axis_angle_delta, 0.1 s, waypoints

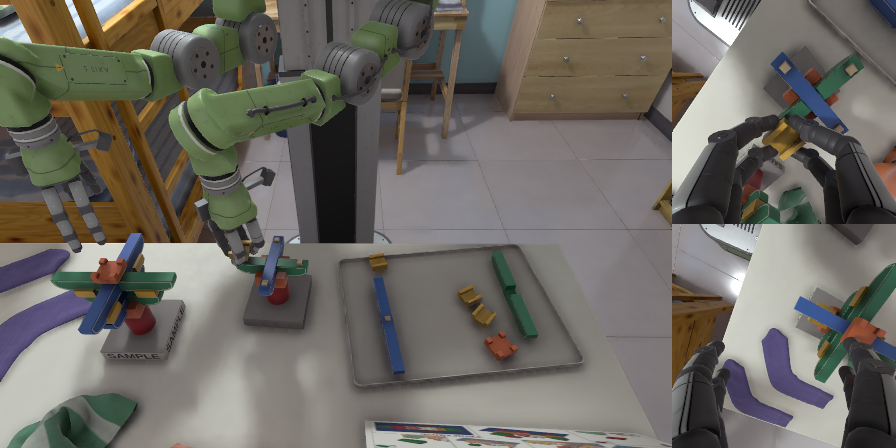R 448 -456 226, 0 1 -100, 92 39 0, 126, tips 18 -74 147, 18 74 147, -18 74 147, -18 -74 147. L 491 -197 157, -1 0 -100, 81 59 -1, 8, tips 19 12 145, 18 -13 146, -18 -13 146, -18 13 146. Base. Camera 1000 -44 688, -73 3 -69, 6 100 -3

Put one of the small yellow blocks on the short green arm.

right position: 0.0 0.0 0.0; index: 0.0 0.0 0.0; middle: 0.0 0.0 0.0
left position: -0.1 0.1 -1.3; gripper: 0.0; thumb: 0.0 -1.0 -0.4; index: 0.0 1.6 -0.7; middle: 0.0 1.6 -0.7; ring: 0.0 -1.7 -0.8
base: 0.0 0.0 0.0
